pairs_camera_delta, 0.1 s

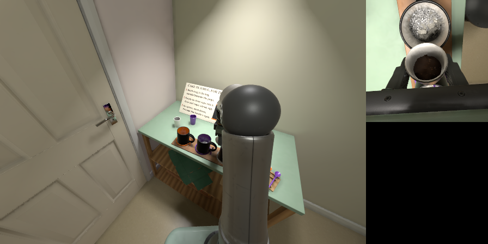R 223 105 706, 11 81 57, -49 55 -68, 50. Camera 668, 0 -78 -63

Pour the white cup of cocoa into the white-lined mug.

position x=+0 y=+3 z=+2 rotation rx=+0.9 ry=-0.5 rz=+1.6 grip=-10
